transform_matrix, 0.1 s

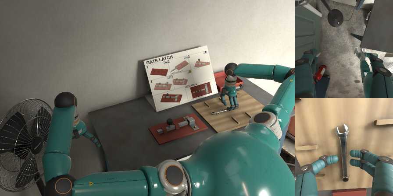R 452 -421 30, -2 1 -100, -98 17 2, 25, tips 0 -21 130, 12 21 131, -12 21 131. L 399 422 207, 0 0 -100, 0 -100 0, 126, tips 0 75 145, 12 -74 147, -12 -74 147. Base. Camera -406 544 942, 73 -40 -55, -51 -86 -7
right matrix: -0.172 -0.985 -0.017 0.452 -0.985 0.172 0.008 -0.421 -0.005 0.018 -1.000 0.030; gripper: 0.025; thumb: 0.000 -0.021 0.130; index: 0.012 0.021 0.131; middle: -0.012 0.021 0.131
left matrix: 1.000 0.000 0.000 0.399 0.000 -1.000 0.000 0.422 0.000 0.000 -1.000 0.207; gripper: 0.126; thumb: 0.000 0.075 0.145; index: 0.012 -0.074 0.147; middle: -0.012 -0.074 0.147
base: 0.000 0.000 0.000

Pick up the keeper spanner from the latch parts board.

right matrix: -0.169 -0.986 -0.020 0.451 -0.986 0.168 0.007 -0.421 -0.004 0.021 -1.000 0.013; thumb: 0.000 -0.022 0.130; middle: -0.012 0.020 0.131
left matrix: 1.000 0.000 0.000 0.399 0.000 -1.000 0.000 0.423 0.000 0.000 -1.000 0.207
